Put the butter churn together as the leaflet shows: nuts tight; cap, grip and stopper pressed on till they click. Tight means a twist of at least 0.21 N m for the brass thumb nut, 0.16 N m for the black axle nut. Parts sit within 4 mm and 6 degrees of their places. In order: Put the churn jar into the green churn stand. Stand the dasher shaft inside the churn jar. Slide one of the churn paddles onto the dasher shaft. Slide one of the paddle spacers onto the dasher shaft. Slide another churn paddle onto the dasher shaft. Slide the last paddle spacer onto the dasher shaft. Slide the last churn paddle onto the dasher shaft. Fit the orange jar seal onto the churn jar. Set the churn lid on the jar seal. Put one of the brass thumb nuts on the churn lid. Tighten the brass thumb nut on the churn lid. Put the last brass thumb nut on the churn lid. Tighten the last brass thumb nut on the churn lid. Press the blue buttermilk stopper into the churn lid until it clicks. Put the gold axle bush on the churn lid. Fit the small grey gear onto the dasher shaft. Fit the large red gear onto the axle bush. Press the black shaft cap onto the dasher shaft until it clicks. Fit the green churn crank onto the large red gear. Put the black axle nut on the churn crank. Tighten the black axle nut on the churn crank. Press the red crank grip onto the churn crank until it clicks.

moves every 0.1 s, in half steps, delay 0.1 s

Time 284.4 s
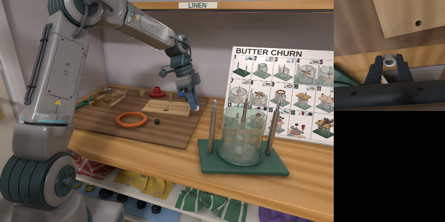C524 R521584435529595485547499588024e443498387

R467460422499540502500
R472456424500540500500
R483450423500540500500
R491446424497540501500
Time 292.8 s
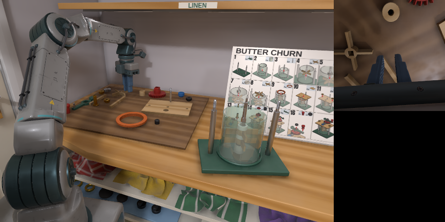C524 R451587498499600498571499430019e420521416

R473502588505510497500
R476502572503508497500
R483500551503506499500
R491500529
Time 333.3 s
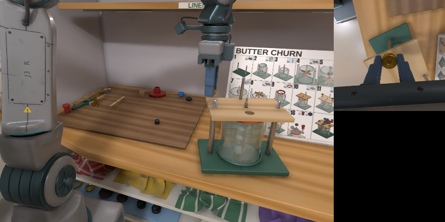C524 R525550384500600500539500592026e442489356

R511504497e504502520
R521506494e508506532
R518510495
R508514496
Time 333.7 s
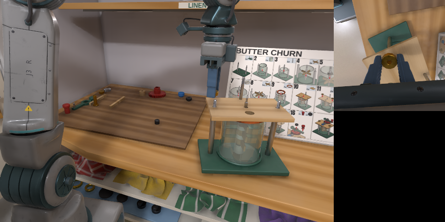C524 R528552384500600500539500592026e443489360

R501516498
R500516500
R500518500
R500518500
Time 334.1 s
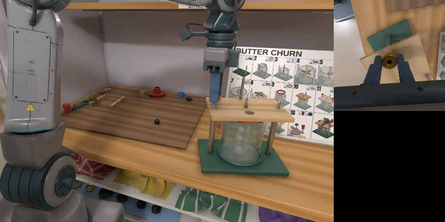C524 R528555383500600500539500592026e443490361

R500512500
hold
hold
R499504502500548500500
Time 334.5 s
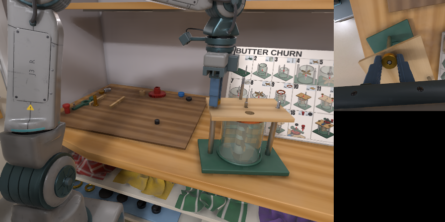C524 R528556383500600500539500592026e443490361

R499504502500594500500
R499504502500616500500e494504525
R499504502500618500500
R499504502500618500500e492508537
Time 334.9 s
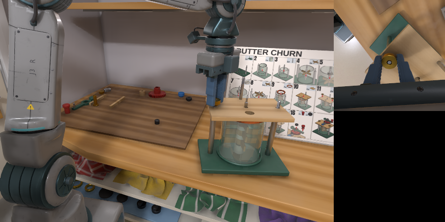C524 R528556383500600500590500543026e442490365

R499504502500618500500
R497502501500620500500e490514551
R497502501500620500500
R497502501500620500500e492524571
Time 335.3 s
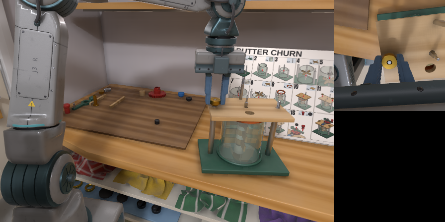C524 R528557383500600500592500462026e441493375

R497502501500618500500
R497502503500618500500e499536580
R497500503500618500500
R497500503500618500500
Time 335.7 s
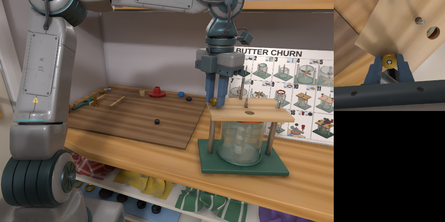C524 R528557383500600500534500406025e440500390

R497500503500618500500e511550575
R497500503500618500500
R497500503500618500500e519556569
R497500503500618500500
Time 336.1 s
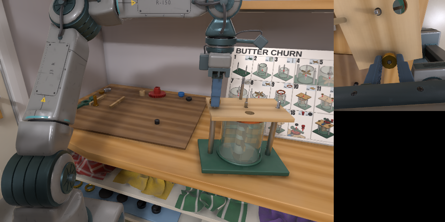C524 R528557383500600500453500412025e444510404

R495500503500620500500e525560559
R495500503501618498500e518546542
R495498503500618500500e511528525
R495498503500618500500e502508507
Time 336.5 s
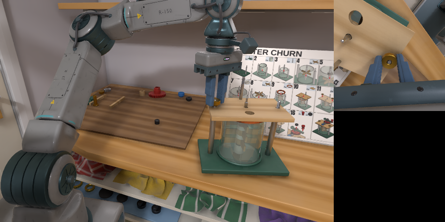C524 R529557383500600500406500466025e448519412

R495498503500618500500e499504504
R495498503503618499500e497500501
R495498503501618498500e496498499
R495498503501618498500e496498499
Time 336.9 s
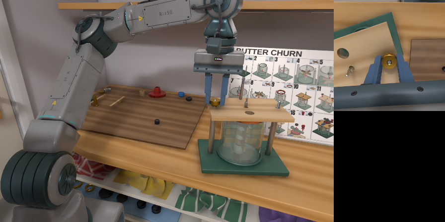C524 R529557383500600500412500547025e448519413

R495498503500618500500e497496497
R494498504500620500500e504508508
R494498504500604500514
R494498504500526500508
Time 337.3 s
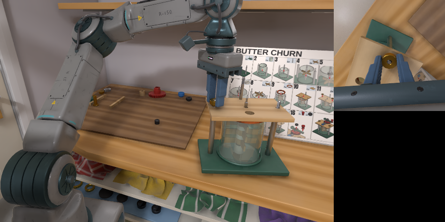C524 R529557383500600500475500597025e449521414

R497498503500440500500
R499500497501392503500
R501500498499382502500e475444448
R502500501500382500500
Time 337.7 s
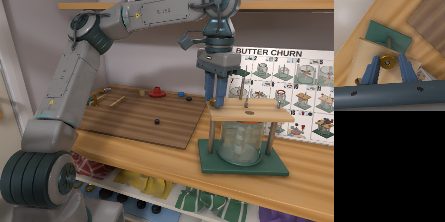C524 R528557383500600500439500579034e444512407

R501500503500382500500
R500500500502382501500
R500500500500384500500e486452432
R501500498500384500500
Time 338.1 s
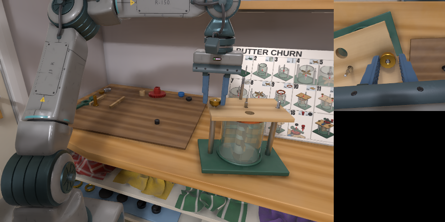C524 R528557383500600500400500498033e440502393

R500500500500382500500
R501500498499382502500
R501500498499384502500e504472430
R502500501500384500500
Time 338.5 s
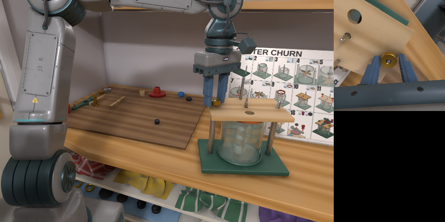C524 R528557383500600500427500431033e440494378

R502500501500384500500
R500500500500384500500
R500500500500384500500e507488458
R500500500500382500500
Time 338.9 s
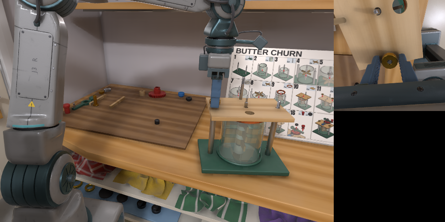C524 R528557383500600500502500400033e442491366

R500500500499382502500
R500500500499382502500
R500500500500384500500
R500500500500384500500
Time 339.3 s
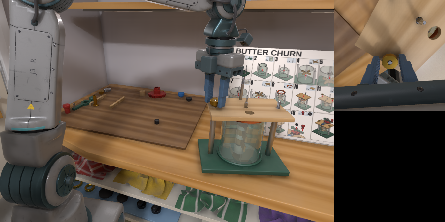C524 R528557383500600500582500443033e443489361

R500500500500384500500
R500500500500382500500
R500500500500382500500
R500500500500382500500
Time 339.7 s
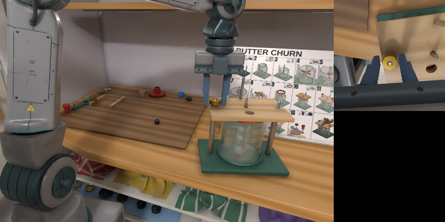C524 R528557383500600500599500512033e444489358

R500500500498384499500
R500500500500384500500
R500498500499390502500
R502500501499428502500
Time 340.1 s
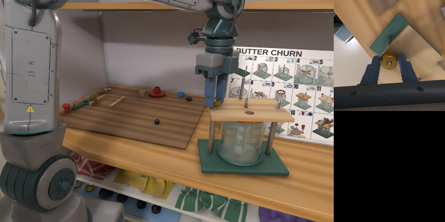C524 R528557383500600500551500586033e444489357

R500500500
R500500500501496498500
hold
R500500500500500500500
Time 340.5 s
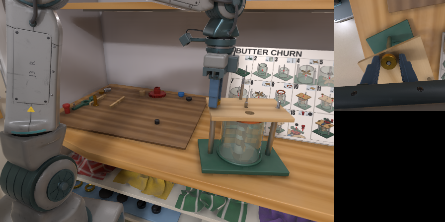C524 R528557383500600500539500592033e444489356

hold
hold
R500500500500546500482
R500500500500592500500e496502511
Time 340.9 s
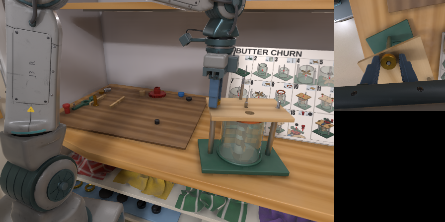C524 R528557383500600500541500591033e445489357

R499500502501616498500
R499500502501618498500
R500500500501618498500
R500500500500618500500
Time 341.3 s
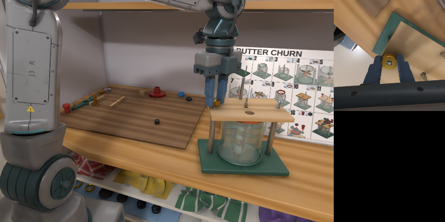C524 R528557383500600500594500533027e444489359

R500500500500618500500
R498500499500618500500e495502515
R497500501501618498500
R497500501501616498500
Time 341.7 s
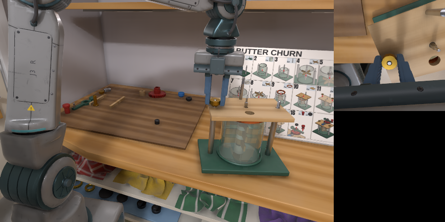C524 R528557383500600500588500452027e443490361

R497500501500616500500e495504522
R497500501500618500500
R497500501500618500500
R497500501502618501500e491508539
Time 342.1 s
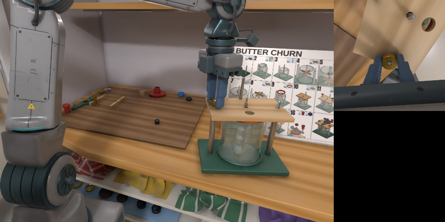C524 R528557383500600500523500403026e442490366

R497500501502618501500
R497500503500616500500
R497500503500616500500e491522565
R497498503500618500500
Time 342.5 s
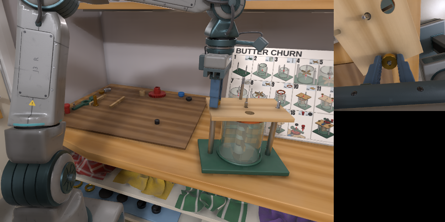C524 R528557383500600500444500417026e440494377

R497498503500618500500
R497498501500618500500
R497498501500618500500
R497498501500616500500
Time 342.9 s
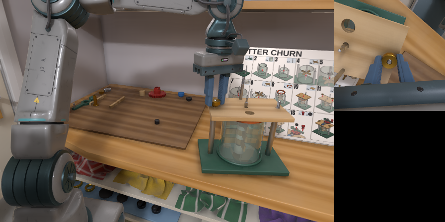C524 R528557383500600500401500487025e441501392

R496498501500616500500e514552574
R496496501500618500500
R496496501500618500500
R495496503500618500500
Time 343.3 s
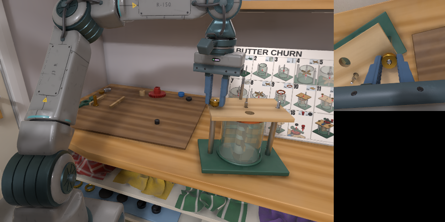C524 R529557383500600500424500565025e444511406

R493496502500618500500
R493496502500602500515
R493496502500524500508e506516515
R498500499498440499500
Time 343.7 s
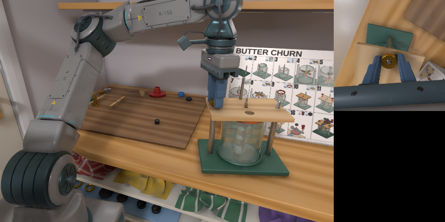C524 R528557383500600500487500599040e448520413

R503502499499392502500
R500500500499382502500
R502500501500382500500
R500500500500382500500e480450439
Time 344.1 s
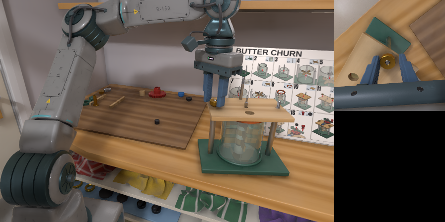C524 R528557383500600500424500565033e443509403

R500500500500382500500
R502500501499382502500
R501500498500382500500
R501500498500384500500
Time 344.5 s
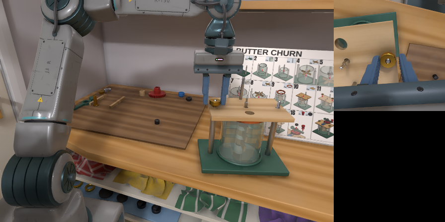C524 R528557383500600500401500487033e440499388

R500500500500384500500e500466429
R502500501500384500500
R502500501499382502500
R501500498499382502500
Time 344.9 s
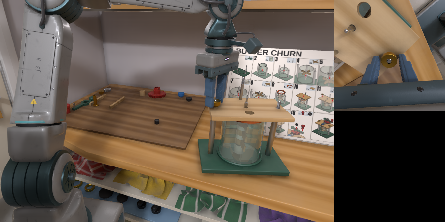C524 R528557383500600500443500418033e441492373

R500500500500384500500e507486452
R500500500500384500500
R500500500500384500500
R500500500499382502500
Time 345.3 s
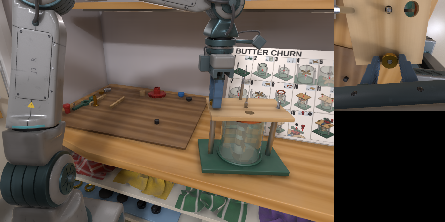C524 R528557383500600500523500403033e442490364

R500500500499382502500
R500500500500384500500
R500500500500384500500
R500500500500382500500
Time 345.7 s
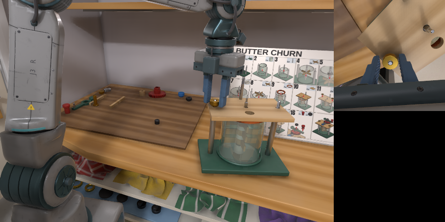C524 R528557383500600500587500451033e443489360

R500500500500382500500
R500500500500384500500
R500498500500384500500
R500500500499382502500
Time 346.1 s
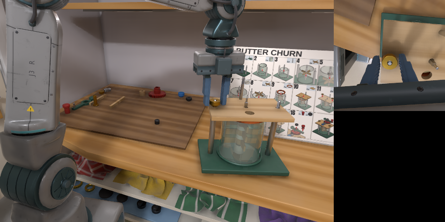C524 R528557383500600500591500541033e444489358

R500500500499382502500
R500500500500390500500
R500498500501430498500
R500500500500472500500
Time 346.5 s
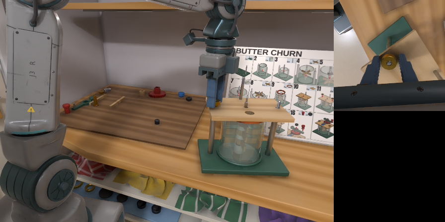C524 R528557383500600500544500590033e444489356

hold
hold
R500500500501546498482
R501500498501592498500e495500509
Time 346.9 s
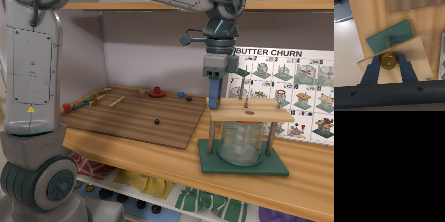C524 R528557383500600500541500591030e444489357

R501500503501616498500
R500500500500618500500
R500500500500618500500
R500500500500618500500
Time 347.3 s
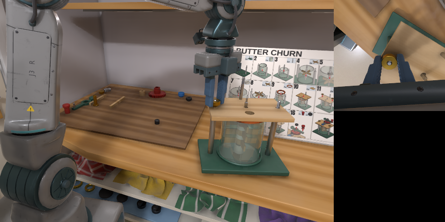C524 R528557383500600500597500523027e444489359

R500500500501618498500
R498500499501618498500
R498500499501618498500e495502515
R497500501500618500500
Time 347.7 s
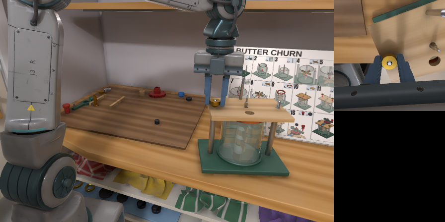C524 R528557383500600500588500452027e443489361

R497500501500618500500
R497500501500616500500
R497500501500616500500
R497500501500618500500e491508535
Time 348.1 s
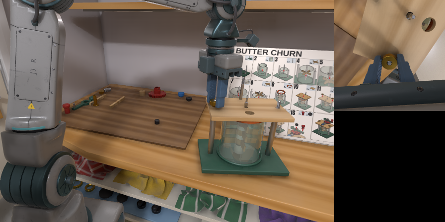C524 R528557383500600500523500403027e442490365

R496498501500618500500
R495498503500618500500e489514553
R495498503501618498500
R497498503500618500500
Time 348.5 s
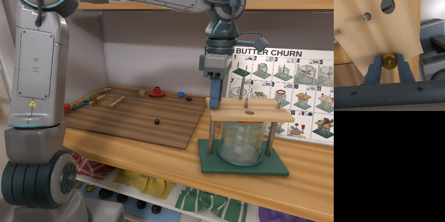C524 R528557383500600500435500424027e440493376

R497498503500616500500e496532577
R497498503500616500500
R497498503500616500500
R496498505501618498500
